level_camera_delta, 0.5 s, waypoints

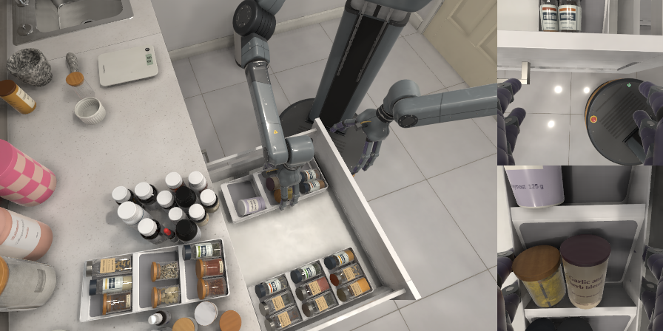R 112 1007 391, -13 99 -4, -35 0 94, 144, tips 22 -83 177, 22 80 176, -22 80 176, -22 -82 175. L 367 912 502, -32 94 -11, -35 0 94, 151, tips 22 88 176, 22 -88 176, -22 -88 176, -22 88 176. Camera 1755, 0 90 43, 100 0 0

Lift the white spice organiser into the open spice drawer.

R500500500500500500487t500501501i500498501m500498501r500502501 L500500500r500500500
